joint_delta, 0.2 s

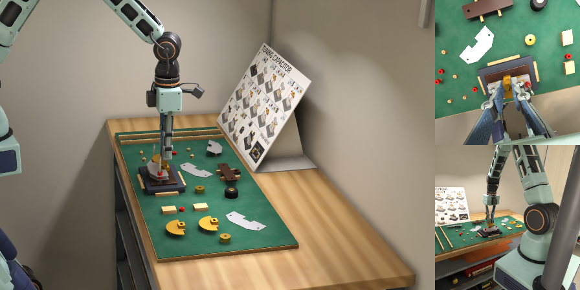R joints 8 28 -16 108 10 46 -16, 465 -164 103, -1 0 -100, -22 -97 0, 17. Torso joints 377. Base. Camera -244 -1776 851, 44 81 -38, 89 -46 3

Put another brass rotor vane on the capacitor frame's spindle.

R504516505507507476495497 B500500500
